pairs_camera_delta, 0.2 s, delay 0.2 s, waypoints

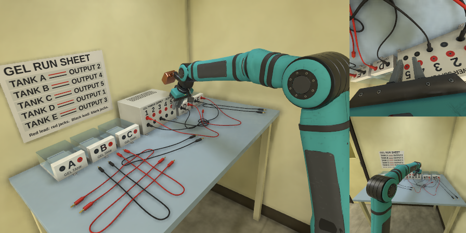R 8 -55 1138, -26 64 72, -79 29 -55, 25. Camera 505, -7 -92 -40

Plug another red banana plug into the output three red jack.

position x=+59 y=-23 z=+41 rotation rx=+1.0 ry=+14.2 rz=+5.6
